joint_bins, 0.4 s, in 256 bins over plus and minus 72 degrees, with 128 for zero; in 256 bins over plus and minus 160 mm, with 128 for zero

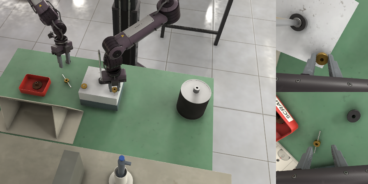R joints 77 66 -123 117 -29 -32 59, 395 -241 845, 33 10 -94, -87 42 -26, 44. L joints 82 15 -103 65 -73 -1 162, 550 80 907, 0 0 -100, -35 94 0, 27. Torso joints 821. Base. Camera 1376 309 2025, -59 -8 -80, -18 98 4

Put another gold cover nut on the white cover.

128 128 128 128 128 128 128 102 127 127 128 126 129 128 127 37 128 128 128 128
